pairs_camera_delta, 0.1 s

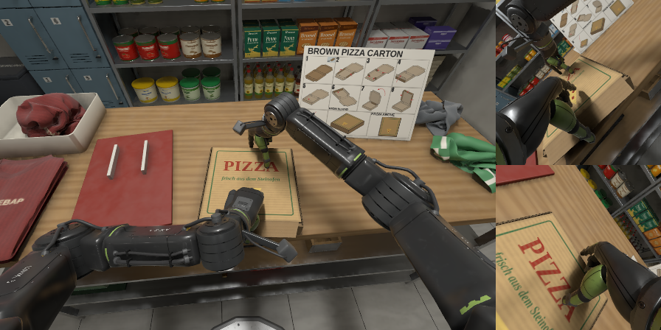R 35 -33 722, 6 76 65, -40 -58 71, 67, tips 16 -8 123, 15 106 124, 6 43 74, -10 40 66, -21 39 60. L 14 127 564, 7 48 88, -27 85 -45, 72, tips 15 12 123, 15 -106 124, 6 -43 75, -10 -40 66, -22 -39 59. Base. Head 0 49. Camera 577, 0 -66 -75

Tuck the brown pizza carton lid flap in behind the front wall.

R: position x=+0 y=+0 z=+1 rotation rx=+0.1 ry=+0.0 rz=+0.1 grip=-1 thumb thumb_x=+1 thumb_y=+1 thumb_z=+0 index index_x=+0 index_y=+0 index_z=+0 middle middle_x=+0 middle_y=+0 middle_z=+0 ring ring_x=+0 ring_y=+0 ring_z=-1 little little_x=+0 little_y=+0 little_z=+0 | L: position x=+1 y=-4 z=+4 grip=-1 thumb thumb_x=+0 thumb_y=-1 thumb_z=+0 index index_x=+0 index_y=-1 index_z=+0 middle middle_x=+0 middle_y=+0 middle_z=+0 ring ring_x=+0 ring_y=+0 ring_z=-1 little little_x=+0 little_y=+0 little_z=+0 | base forward=+0 left=+0 turn_left=+0.0 | head pan=+0.1 tilt=-0.1
